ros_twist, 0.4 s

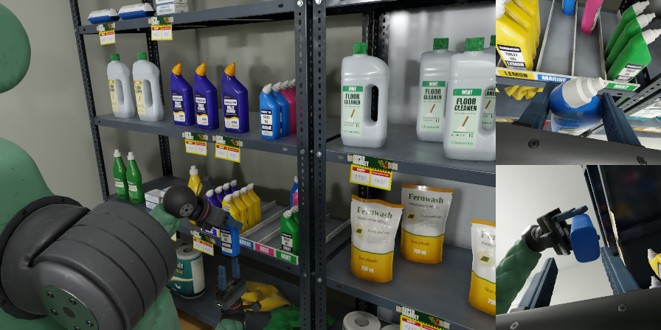R 716 -46 -1, 0 0 100, 99 -16 0, 55. L 736 -55 133, 76 -29 -58, -36 -93 -1, 55. Base. Camera -236 -583 642, 86 41 -29, 41 -91 -6

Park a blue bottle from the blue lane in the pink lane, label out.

right_twist: {linear: {x: 0.000, y: -0.001, z: -0.001}, angular: {x: 0.00, y: 0.00, z: 0.00}}
right_gripper: {position: 0.055}
left_twist: {linear: {x: 0.161, y: -0.101, z: 0.021}, angular: {x: -0.04, y: -0.09, z: -0.10}}
left_gripper: {position: 0.046}
cmd_vel: {linear: {x: 0.000, y: 0.000}, angular: {z: 0.000}}
